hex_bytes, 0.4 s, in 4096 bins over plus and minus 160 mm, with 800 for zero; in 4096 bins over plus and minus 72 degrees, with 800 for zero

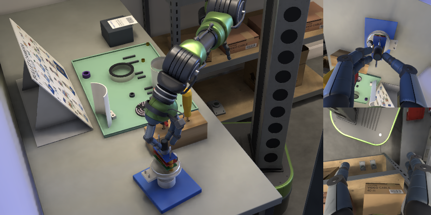R 210 1246 1881, -6 99 -15, -91 -12 -39, 126, tips 0 -75 146, 12 74 147, -12 74 147. L -30 861 909, 4 100 3, -82 5 -57, 21, tips 0 20 146, 12 -18 147, -12 -18 147. Base. Camera 1902, -3 63 77, 100 4 0

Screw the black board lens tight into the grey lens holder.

8008008008008008000008008008008008008008008008007F08078078078089C3EE58007BF7FF8008468028008297FF800800800
